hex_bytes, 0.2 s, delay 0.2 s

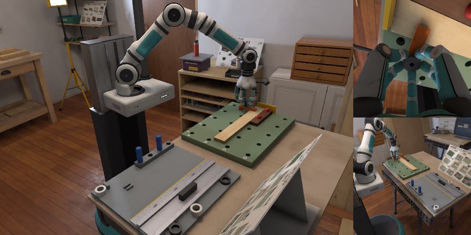R 336 581 1275, 1 100 0, -97 1 -24, 28, tips 0 -23 145, 21 -7 146, 14 17 146, -13 17 146, -21 -7 146. Base. Camera 1523, -2 46 89, 100 5 0

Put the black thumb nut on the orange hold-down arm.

7FB8007FB81C8087C7D1880079582987A7D183E84D86F8417B287A8417727F6848800800800
